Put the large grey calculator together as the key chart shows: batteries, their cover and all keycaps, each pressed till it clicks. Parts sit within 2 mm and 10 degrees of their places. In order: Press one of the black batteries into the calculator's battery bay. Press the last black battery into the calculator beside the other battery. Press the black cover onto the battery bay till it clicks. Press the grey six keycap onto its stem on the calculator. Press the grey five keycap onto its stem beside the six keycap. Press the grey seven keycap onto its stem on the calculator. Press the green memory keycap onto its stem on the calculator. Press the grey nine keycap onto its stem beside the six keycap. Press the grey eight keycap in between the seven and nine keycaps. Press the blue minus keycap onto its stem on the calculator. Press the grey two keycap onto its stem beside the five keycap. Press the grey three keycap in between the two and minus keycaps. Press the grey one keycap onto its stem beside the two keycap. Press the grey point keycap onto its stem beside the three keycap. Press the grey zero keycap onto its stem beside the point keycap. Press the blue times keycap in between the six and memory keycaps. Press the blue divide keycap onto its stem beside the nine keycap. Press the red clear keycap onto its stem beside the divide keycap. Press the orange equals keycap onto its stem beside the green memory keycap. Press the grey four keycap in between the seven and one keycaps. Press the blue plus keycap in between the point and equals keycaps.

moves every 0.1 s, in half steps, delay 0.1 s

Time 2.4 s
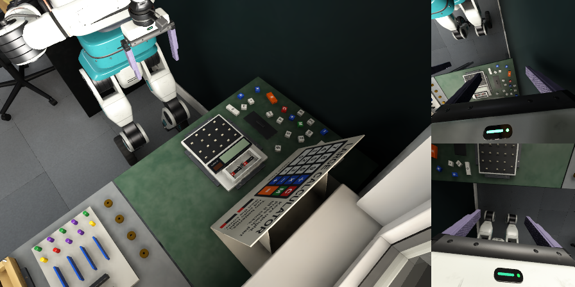C557 R445663431500600500419500442128e380605395 L517624474500600500581500558128e446561499

hold
B500500497
B500500488
B500500475
L498500498 B500500463
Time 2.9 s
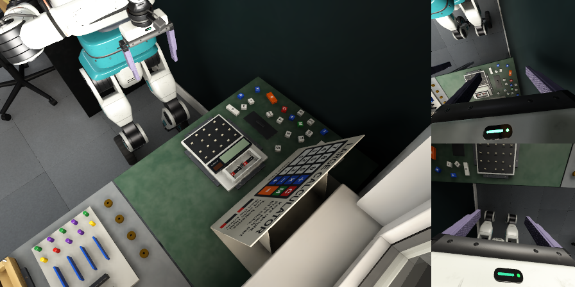C557 R444663430500600500417500444128e379605395 L516624471500600500583500556128e446561498

R498500498 B500500452
B500500443
L500500498 B500500436
B500500431
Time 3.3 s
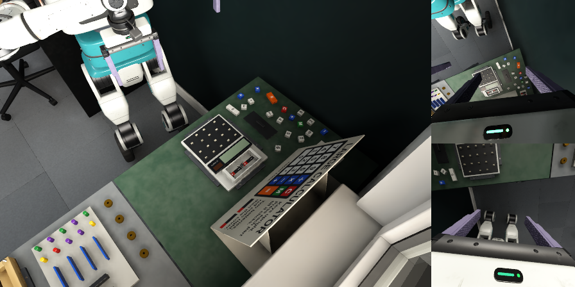C557 R431663422500600500410500457128e363605397 L509624451500600500591500543128e444561490

B500500427
L498500500 B500500425
R498500500 B500500426
B500500429
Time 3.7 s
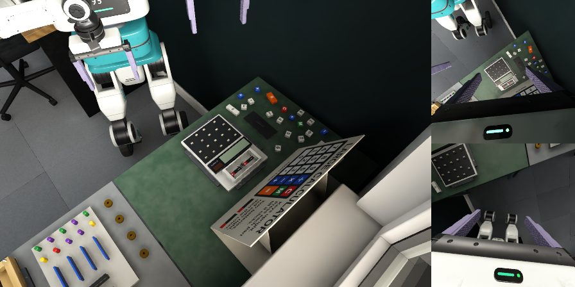C557 R411663415500600500402500479128e340605406 L494624425500600500598500521128e440561478

B500500433
B500500440
R502500500 B500500449
L502500500 B500500458
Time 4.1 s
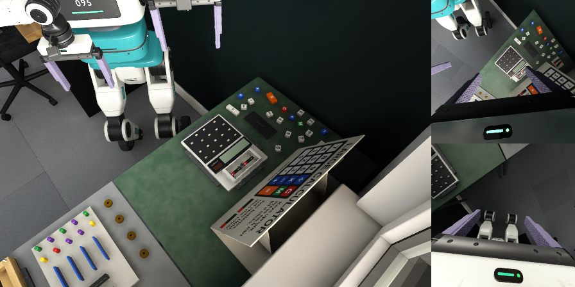C557 R392663412500600500400500499128e320605418 L476624406500600500600500501128e433561468

B500500469
L502500502 B500500482
R502500500
L504500502 B507500502
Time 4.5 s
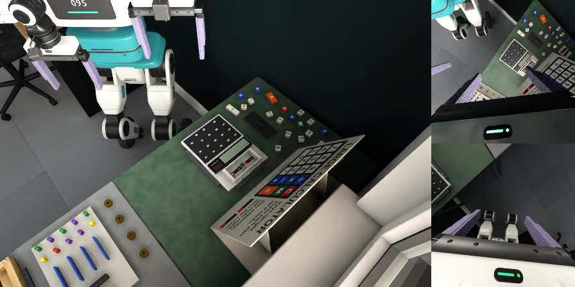C557 R385663412500600500400500507128e312605426 L468624400500600500600500493128e429561464

L502500500 B519500508
B533500513
B544501517
B552501519
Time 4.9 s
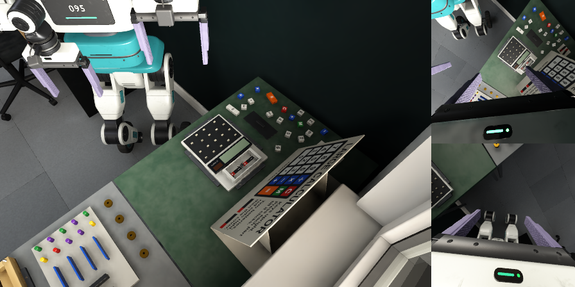C557 R387663402500600500400500504128e313605416 L470624392500600500600500496128e429561458

B557501522
R502500500 L502500500 B561501524
B562502524
B560502524
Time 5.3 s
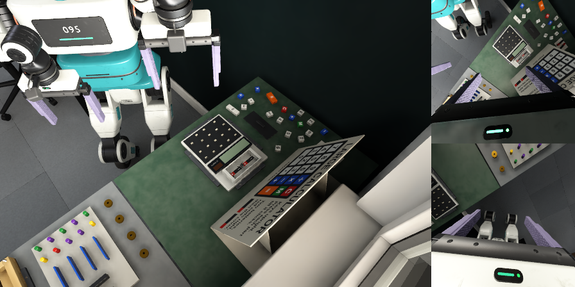C557 R394663376500600500400500497128e319605387 L477624372500600500600500503128e432561435

R500500500 B555501522
B548500519
L498498500 B539500515
B529501511
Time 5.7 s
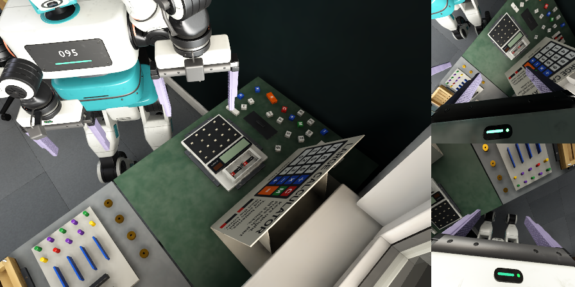C557 R401663353500600500400500490128e326605357 L485624354500600500600500509128e436561414

B516501507
hold
R498498504 L498498506
hold
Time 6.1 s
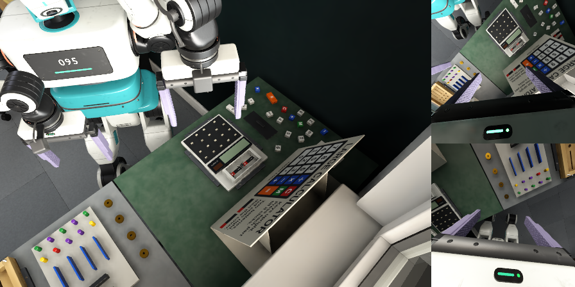C557 R404663347500600500401500489128e330605347 L487624350500600500599500511128e438561406

hold
hold
hold
hold
L513506515510500497487e493508484
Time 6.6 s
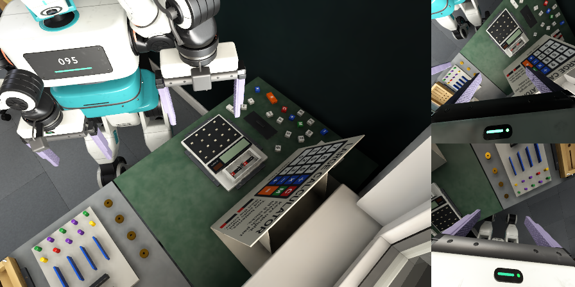C557 R404663348500600500401500489128e329605348 L487624351500600500599500511128e437561407

L530510534522500491472e486520463
L555514559539502484500e491528447
L576510584553500477460e503530440
L591498595563500473460e515532439
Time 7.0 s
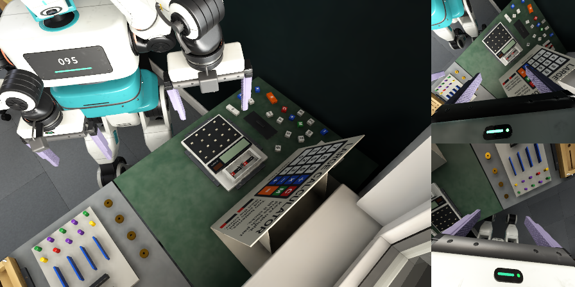C557 R404663348500600500401500489128e329605348 L494626358507598516599491510124e436564399

L597482595568500472467e523536439
L595466591568496472500e529540437
L592452585567494474484e533544438
L588440577569494474500e539548440
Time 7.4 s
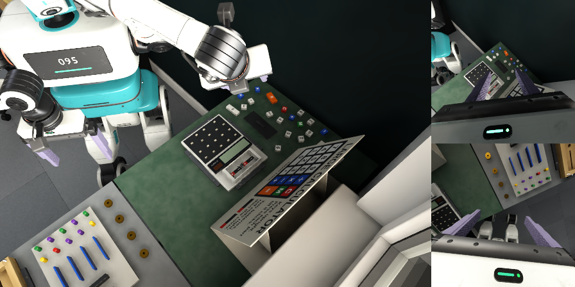C557 R404663348500600500401500489128e329605348 L514622378525576560595468501069e441572386

L583432568569492476485e543552442
L573424558569488478500e549558445
L563418549569484478485e555562451
L552416541569482480500e558564457
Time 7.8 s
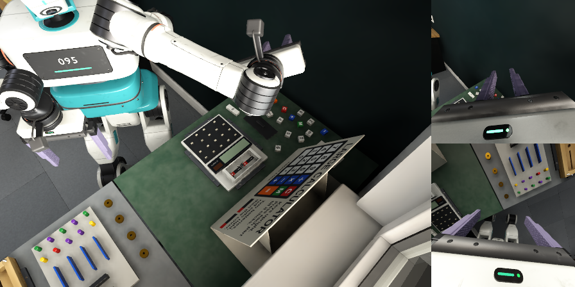C557 R404663348500600500401500489128e329605348 L532608393529531591588455488038e450583374

L540414532569478480500
L527414523567474480500e560586461
L517416513567470482500e562600465
L504418502565466481500e565610473
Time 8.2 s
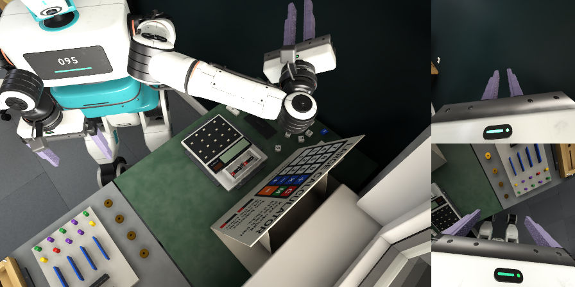C557 R404663348500600500401500489128e329605348 L541589401512479597584450479023e464599365

L494420494561464479500e571610488
L483426483559462477500e574602504
L473432475559460475500e577596518
L464440464556458473500e579586528
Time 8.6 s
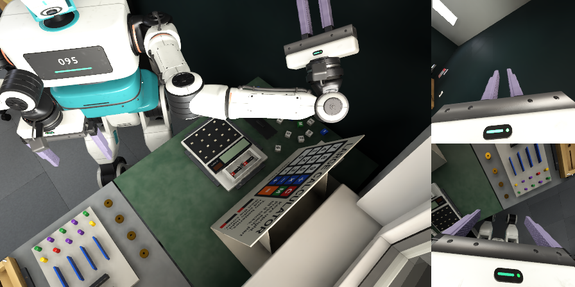C557 R404663348500600500401500489128e329605348 L539572399481439577582447478023e479621362

L456446454554458471500e582576540
L449456443552458467500e579560550
L443466435550458465500e577550558
L438476427548460460500e573536564
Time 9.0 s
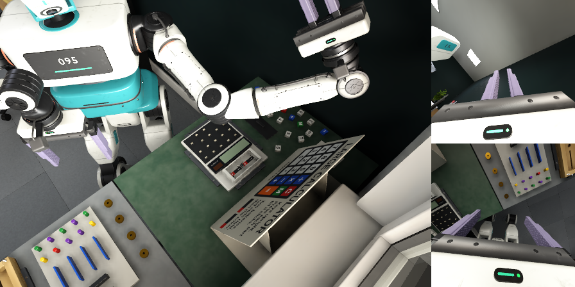C557 R404663348500600500401500489128e329605348 L530560389446424536575437480023e496637371

L434488420546462458500e569524568
L430500416546464454500e562512571
L427512412547466452500e555492563
L425524412545468450500e545482558
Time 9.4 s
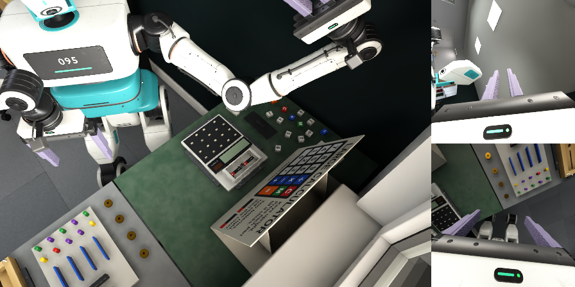C557 R404663348500600500401500489128e329605348 L513557369416447487555421473023e514642388

L424534414543472448500e537470552
L428546416541474450500e532462544
L432554422539476450500e524458537
L438562429539478452500e517458525
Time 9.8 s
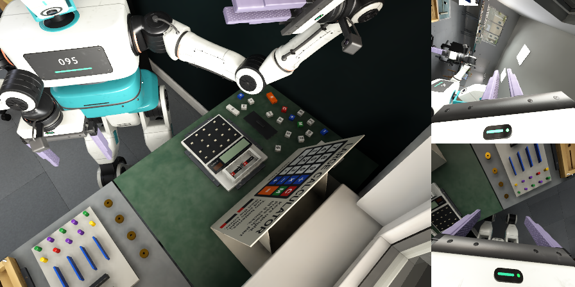C557 R404663348500600500401500489128e329605348 L498565352409485461532415458023e520637396

Re500500502 L441566435536480454500e507456512
L445570443534482456500e502456504
L449572449532484456500e498456502
L454574458530484458500e496462500
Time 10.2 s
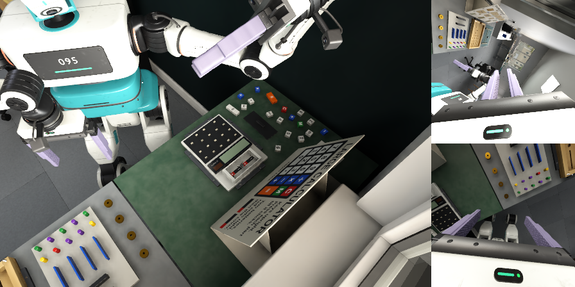C557 R404663348500600500401500489128e329605348 L484582336421535450508424435023e521625399

L460576462528484459500e492466494
L466576468526484459500e490468491
L469576474524484461500e490468491
L477578479524484461500e490474493
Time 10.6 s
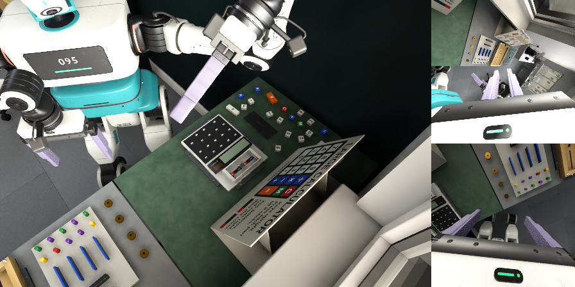C557 R404663348500600500401500489128e329605348 L476598329440564452496438422023e520619398

L483578483522484463500e489474489
L487576489520484463500e490474495
L492574494518482465500e490476495
L498572498516482465500e490474497
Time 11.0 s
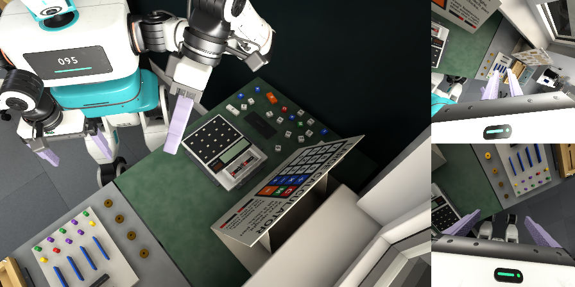C557 R404663348500600500401500489128e329605348 L472615325468586459490454412023e518613396

L506572500514482465500e490478495
L512568505512482467500e492480498
L516566509510480468500e492476502
L521562513506480468500e494480504
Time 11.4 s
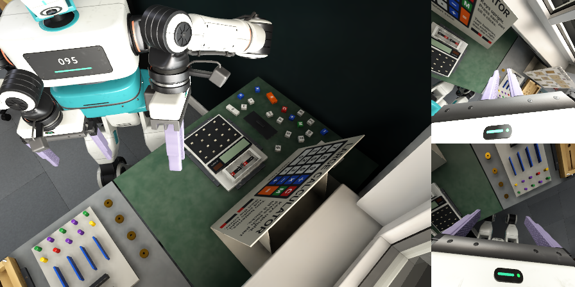C557 R404663348500600500401500489128e329605348 L473631325497594467493467406023e516608396

L529558518504480468500e496484504
L537554520502478470500e498482508
L543552524499476472500e499480514
L552550533497474476500e507494518
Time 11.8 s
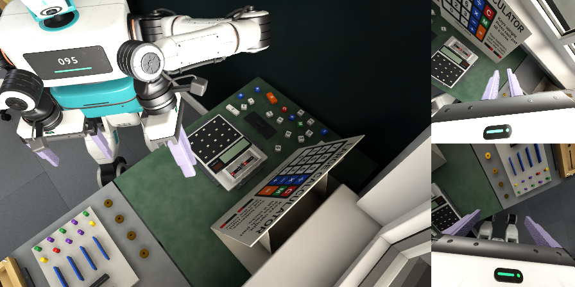C557 R404663348500600500401500489128e329605348 L479644329526592471501470405023e515604397

L564548539495470480500e515504525
L579550550497466490500e526514541
L587548557500462502500e539532558
L577544556503466516500e539544562
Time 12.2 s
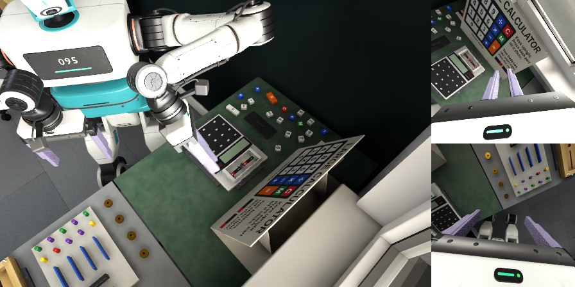C557 R404663348500600500401500489128e329605348 L494656337545586477518466408023e519605404

L561538549509474524500
L546530538511482527500
L536524532511488525500
L530520530509490524500
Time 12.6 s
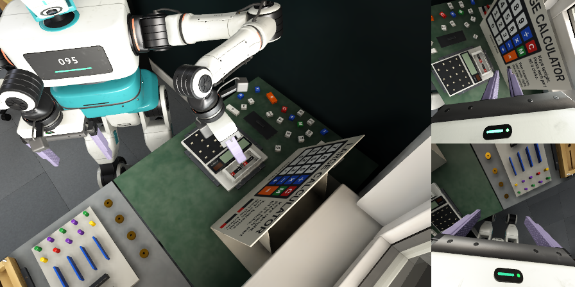C557 R404663348500600500401500489128e329605348 L508664348534594490542476412023e526614417

L526516529507492524500
L525514527507494522500
L523514525505494522500
L521512525503496520500
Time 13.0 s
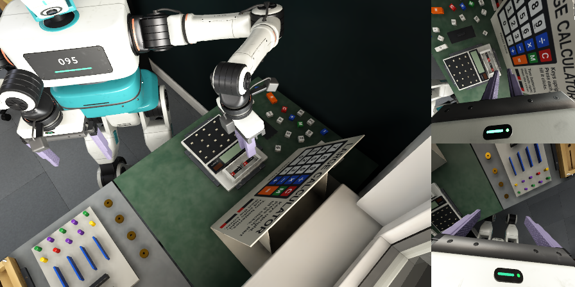C557 R404663348500600500401500489128e329605348 L514668354516599497550489414023e529620424

L519508523503496518500
L513506517503498514500
L509504511502498508500
L504502504500498504500
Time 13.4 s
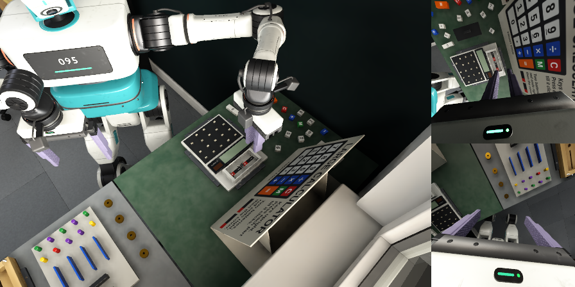C557 R404663348500600500401500489128e329605348 L518670359502600500553499415023e530624430

hold
L500498500
hold
L502502502
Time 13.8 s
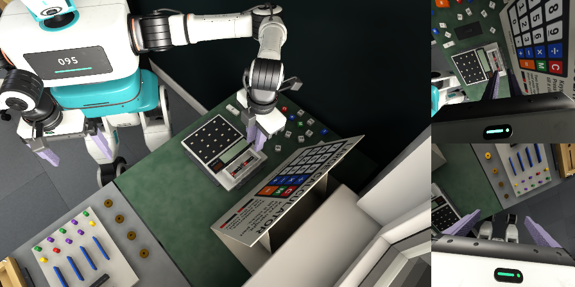C557 R404663348500600500401500489128e329605348 L519670360500600500554500416023e530625431

L505520512
L512540531
L527556558500498500500
L542568580500496500500
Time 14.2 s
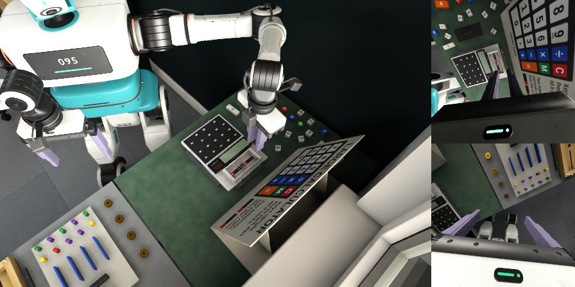C557 R404663348500600500401500489128e329605348 L520675363500600500554500416023e530628435

L557572591500496500500
L569570592e475566589
L584568581502496500500e474552569
L597564567e479532547
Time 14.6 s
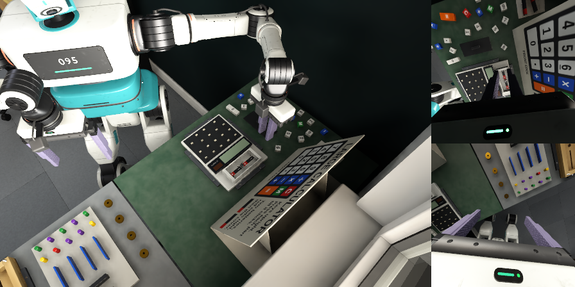C557 R404663348500600500401500489128e329605348 L532690382500600499556500417023e527642455

L608544548500496500500e491510520
L615524524500494498500e505492490
L618522500e518478459
L617530482500496498500
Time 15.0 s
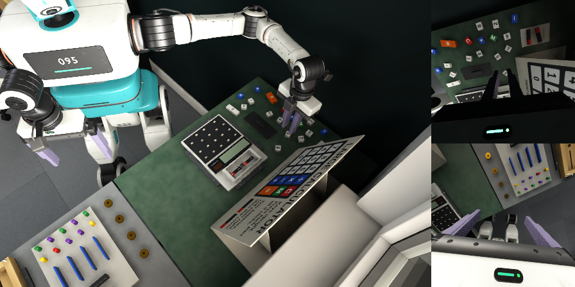C557 R404663348500600500401500489128e329605348 L556700393499600500559500419023e525645460

L608536468500496498500
L596536465
L572534470500498496500
L545532476
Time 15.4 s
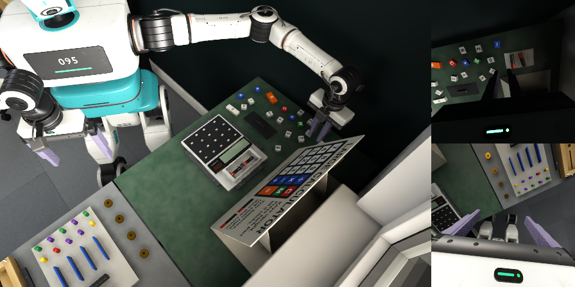C557 R404663348500600500401500489128e329605348 L579708388498600501561502421023e530635443

L521526483498498496500
L507518490
L502508496
hold
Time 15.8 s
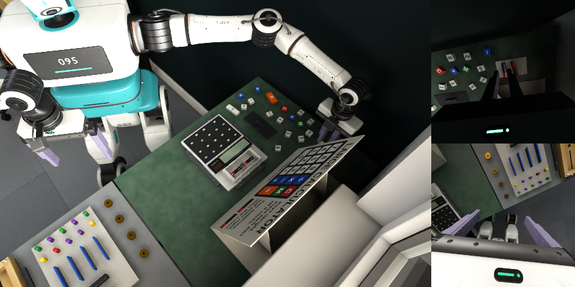C557 R404663348500600500401500489128e329605348 L585714385499600501562501421023e530631434

L500500498
hold
L500502500
L500512500
L500524500500498500500
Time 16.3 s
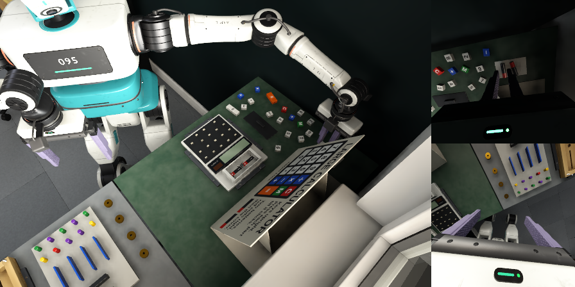C557 R404663348500600500401500489128e329605348 L585715385500600500562500421023e530631434

L502528500
L502526500
L500516500
Re500498500 L500508498e500508504
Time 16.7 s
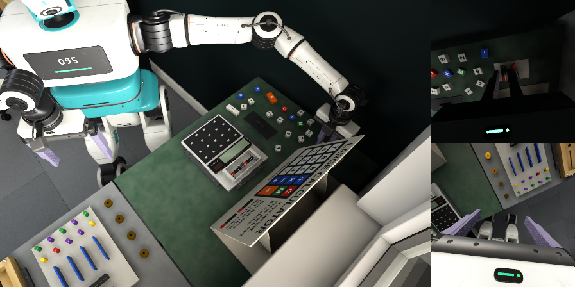C557 R404663348500600500401500489128e329605348 L585721385500600500563500422023e530632431

hold
hold
L500498498
L500500500500500500477
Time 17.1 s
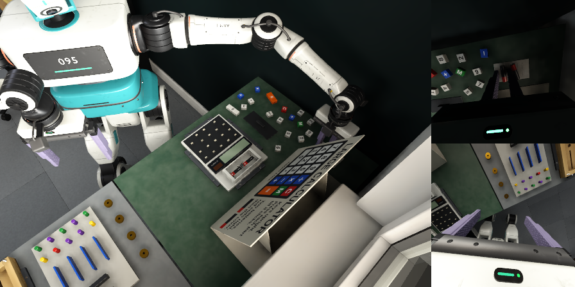C557 R404663348500600500401500489128e329605348 L585721385500600500563500422023e530633432

L500500500
hold
hold
hold
hold
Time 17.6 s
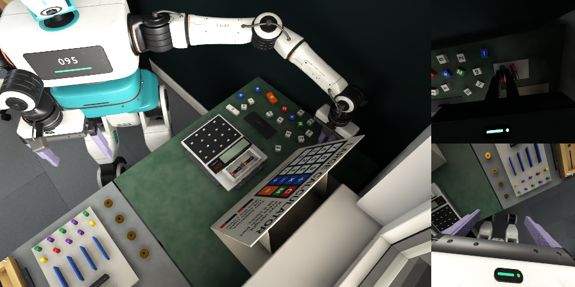C557 R404663348500600500401500489128e329605348 L585721385500600500563500422012e530633432

hold
hold
L500484500
L498468502
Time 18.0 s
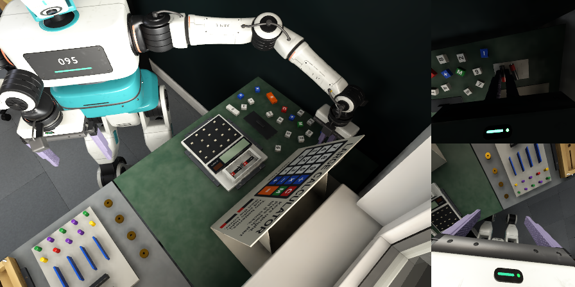C557 R404663348500600500401500489128e329605348 L585721385500600500563500422012e530633432

L484456507
L467452516
L438460529
L412474537500498502500
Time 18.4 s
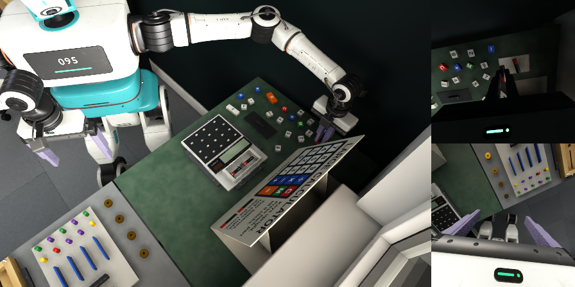C557 R404663348500600500401500489128e329605348 L580711387501600500563499422012e530633440

L390486536e475534595
L374496527e472532581
L367502509502498502500e477518557
L364502493e486508529
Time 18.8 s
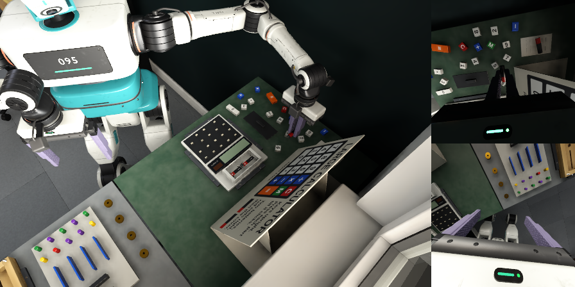C557 R404663348500600500401500489128e329605348 L555708394502600499564498423012e525640462

L367502471e500500500
L374502451e514492471
L386504430502498504500
L396502414500498504500
